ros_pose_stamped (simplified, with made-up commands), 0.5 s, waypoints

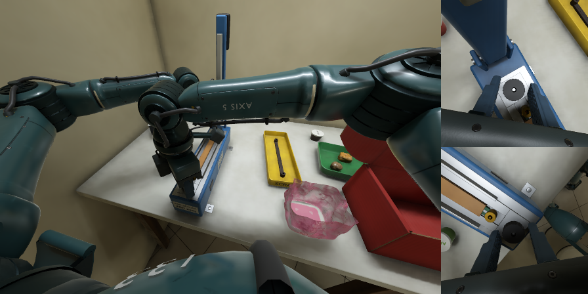R 298 158 96, 0 1 -100, -68 -74 0, 41. L 565 151 96, 35 -31 -89, -67 -74 -1, 41. Base. Head 14 40. Camera 111 21 402, 74 19 -64, 25 -97 0
right_pose: {position: {x: 0.2983, y: 0.1578, z: 0.0964}, orientation: {x: -0.932, y: 0.362, z: 0.003, w: 0.002}}
right_gripper: {position: 0.0410}
left_pose: {position: {x: 0.5651, y: 0.1509, z: 0.0960}, orientation: {x: 0.905, y: -0.352, z: 0.224, w: 0.084}}
left_gripper: {position: 0.0409}
base: {forward: 0.0000, left: 0.0000, turn_left: 0.000}
head: {pan: 0.251, tilt: 0.701}

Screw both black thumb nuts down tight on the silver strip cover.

right_pose: {position: {x: 0.2979, y: 0.1542, z: 0.0965}, orientation: {x: -0.990, y: -0.141, z: 0.004, w: 0.001}}
left_pose: {position: {x: 0.5652, y: 0.1515, z: 0.0965}, orientation: {x: 0.961, y: 0.141, z: 0.235, w: -0.039}}
base: {forward: 0.0001, left: -0.0001, turn_left: 0.000}
head: {pan: 0.251, tilt: 0.698}
